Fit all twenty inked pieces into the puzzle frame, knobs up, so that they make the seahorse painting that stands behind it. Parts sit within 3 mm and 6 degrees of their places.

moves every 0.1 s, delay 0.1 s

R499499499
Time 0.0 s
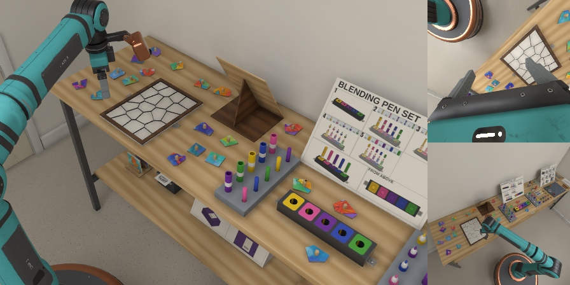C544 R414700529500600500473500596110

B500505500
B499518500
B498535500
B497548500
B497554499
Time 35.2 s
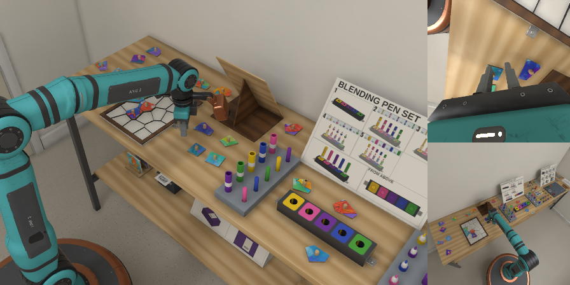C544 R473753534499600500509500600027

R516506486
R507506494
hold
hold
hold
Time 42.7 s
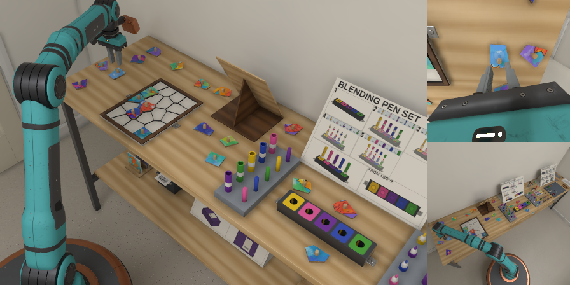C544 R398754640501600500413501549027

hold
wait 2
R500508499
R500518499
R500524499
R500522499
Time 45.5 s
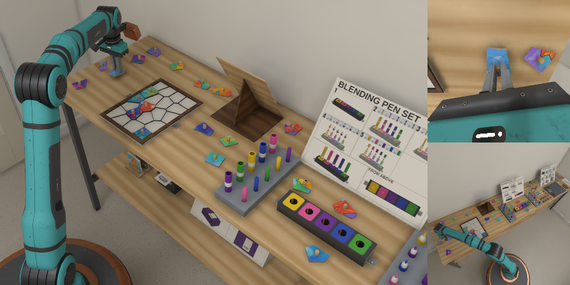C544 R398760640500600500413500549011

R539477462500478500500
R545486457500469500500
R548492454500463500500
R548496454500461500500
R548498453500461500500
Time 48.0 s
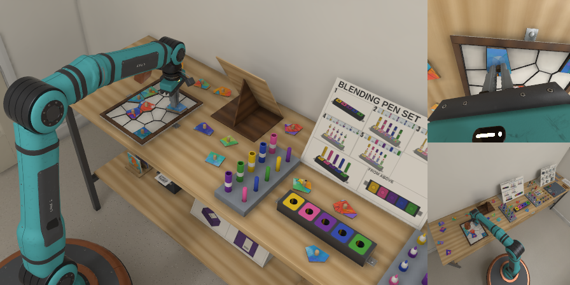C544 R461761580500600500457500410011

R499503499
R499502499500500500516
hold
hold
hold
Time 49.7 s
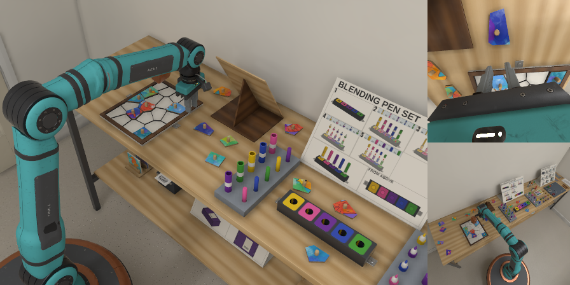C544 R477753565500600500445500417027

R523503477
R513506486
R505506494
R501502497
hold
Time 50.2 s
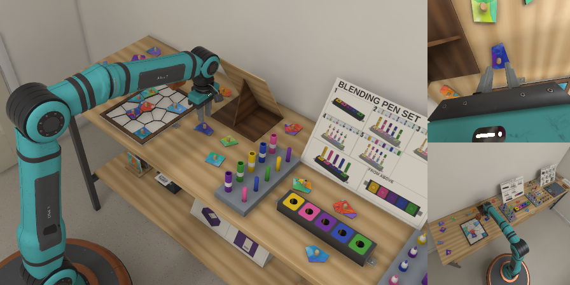C544 R489754554500600500434500425027

hold
R499508500
R498518500
R498524500
R499522500
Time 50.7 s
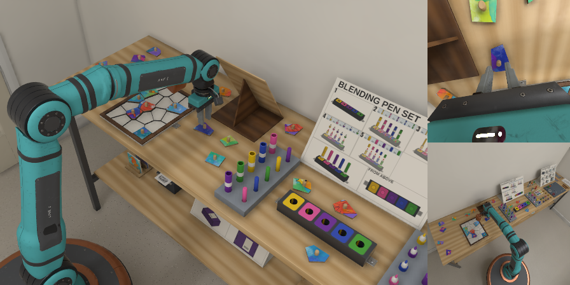C544 R489759554500600500434500425027

R499515499
R499509499
R499503499
hold
hold
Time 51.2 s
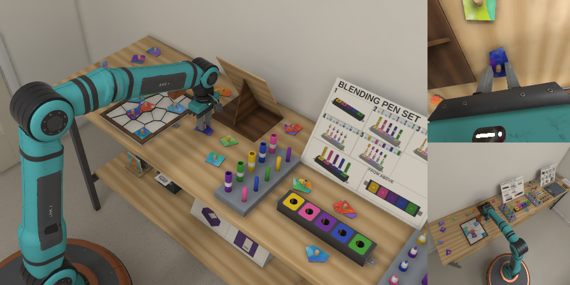C544 R489765554500600500434500425027

R500499499500501500473
hold
hold
R499498499
hold
hold
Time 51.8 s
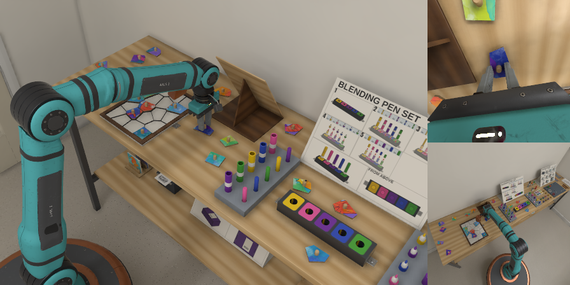C544 R489765554500600500434500425015

hold
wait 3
R498488499
R495477500
R480469504500504500500
R464470508500511500500
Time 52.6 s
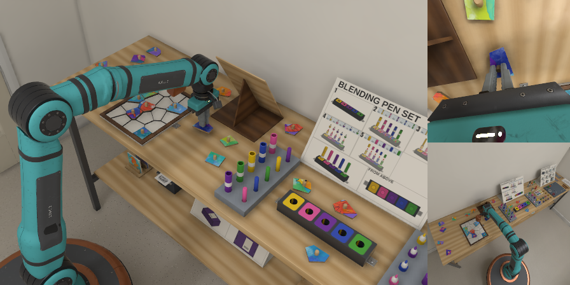C544 R488760554500600500434500425011

R448477511500523500500
R441484512500533500500
R438492513501540500500
R437496514501542500500
R437498514501542501500
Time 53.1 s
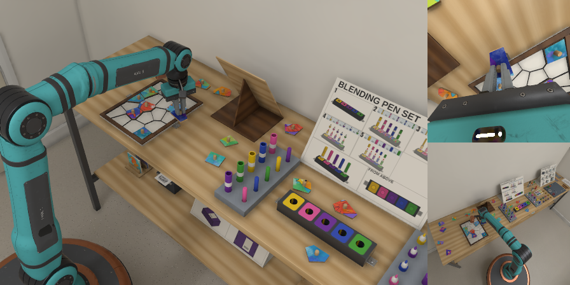C544 R465753560501600500408501460011

R437499515501542501500
R437499514501542501500
R436499514500542500500
R436498514500542500500
R436498515501543500500
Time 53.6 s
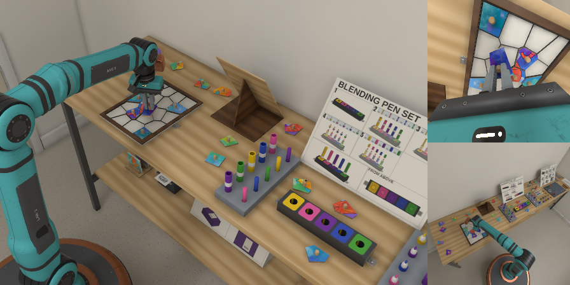C544 R437753567500600500403501524011

R437499514501543500500
R440501513501541501500
R450505511500532501500
R462510508500522501500
R478515504500512500500
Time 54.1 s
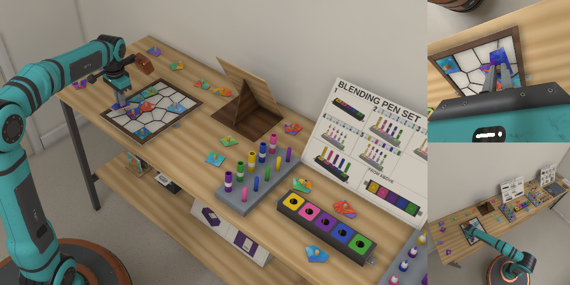C544 R411754574500600500433500574011

R490516501
R498511499
hold
hold
hold
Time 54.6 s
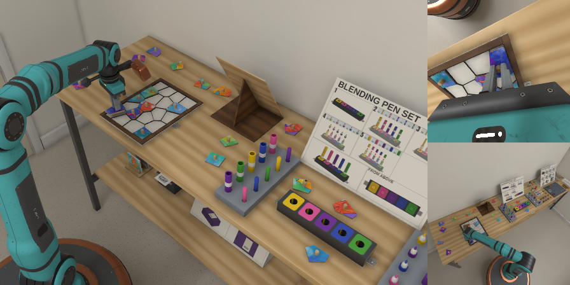C544 R407759575500600500439500579011

R500503499
R500507499
R500509499
R499507499
hold
R499501499500500500516
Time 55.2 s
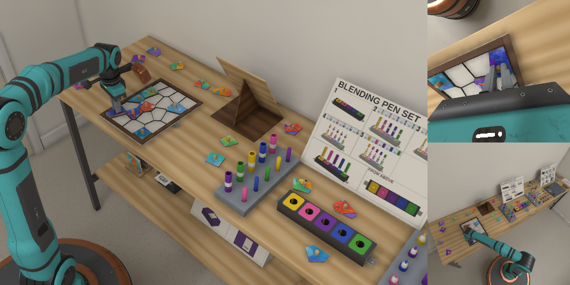C544 R407762574500600500439500579011

hold
hold
hold
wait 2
R499489500
R496479502
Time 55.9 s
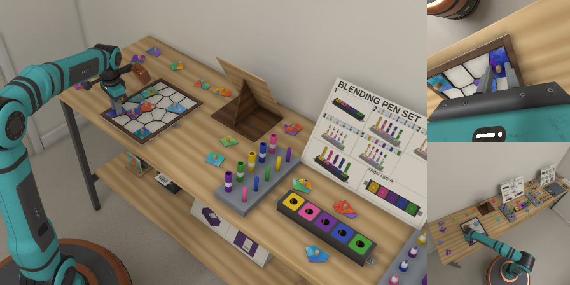C544 R407763574500600500439500579027

R486472512
R475474523
R464482535
R459489540
R456495542
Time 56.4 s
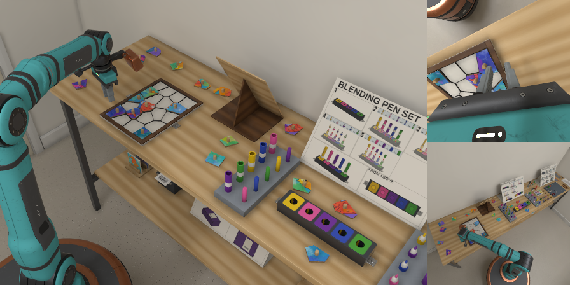C544 R398753584501600500439501579027

R455497542
R455499543
R455499543
R455499543
R456498542501500501500
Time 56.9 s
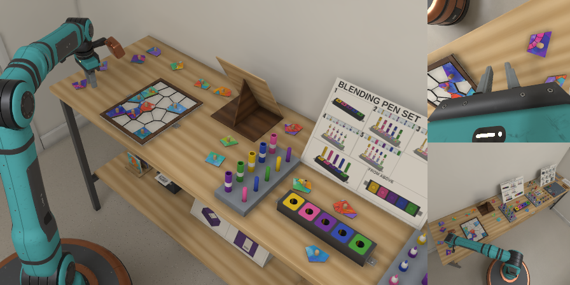C544 R379753604501600499439501579027

R459499539
R465500534
R475503523
R485506513
R493505504
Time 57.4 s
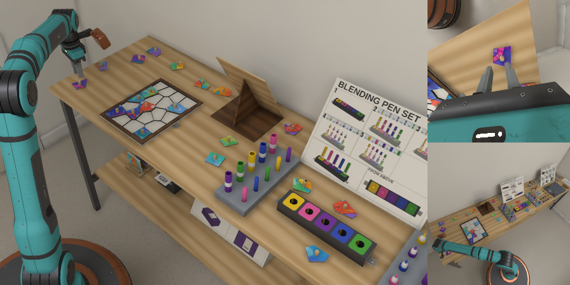C544 R364753619500600500439500579027

R497502501
hold
hold
R499508499
R498517499
R498524499
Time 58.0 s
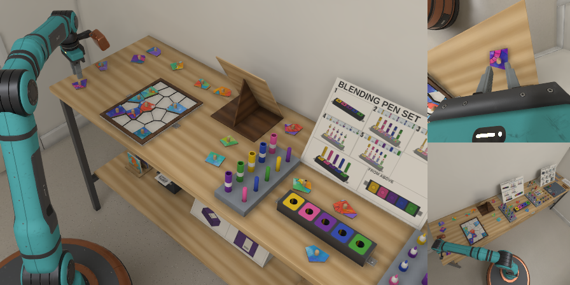C544 R362756620500600500439500579027

R499522499
R499516498
R499509499
R499503499
hold
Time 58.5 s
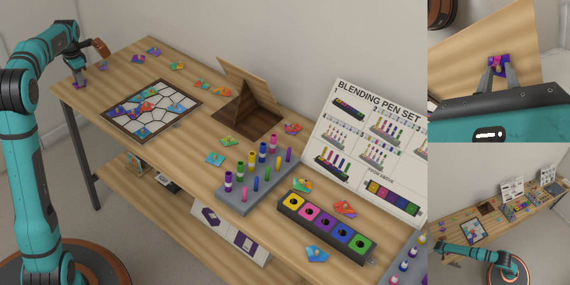C544 R362764620500600500439500579027

R500499499500500500473
hold
hold
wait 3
R500488498
R502477495500499500500
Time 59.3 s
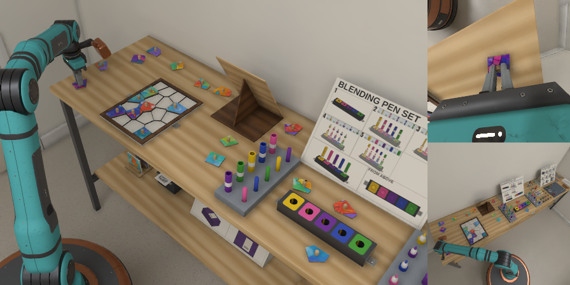C544 R362765620500600500439500579011

R512469486500495500500
R522470474500489500500
R532477464500476500500
R537484459500465500500
R539492457500457499500
